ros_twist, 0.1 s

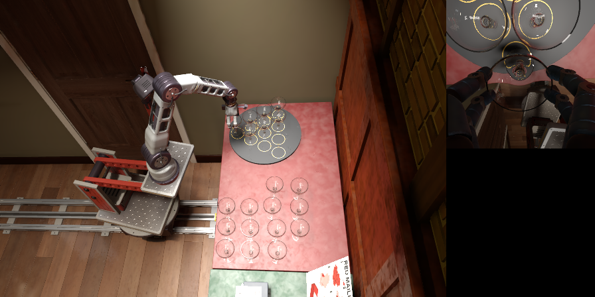R 626 362 155, 0 -1 -100, 19 -98 1, 73, tips 19 -46 146, 18 43 147, -18 43 147, -18 -46 147. Base. Camera 1168 -876 1852, -27 50 -82, 95 28 -13

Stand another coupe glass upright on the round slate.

twist: {linear: {x: 0.002, y: -0.003, z: -0.055}, angular: {x: -0.06, y: 0.03, z: 0.03}}
gripper: {position: 0.058}
thumb: {thumb_x: 0.000, thumb_y: 0.000, thumb_z: 0.000}
index: {index_x: 0.000, index_y: 0.000, index_z: 0.000}
middle: {middle_x: 0.000, middle_y: 0.000, middle_z: 0.000}
ring: {ring_x: 0.000, ring_y: 0.000, ring_z: 0.000}
cmd_vel: {linear: {x: 0.000, y: 0.000}, angular: {z: 0.00}}
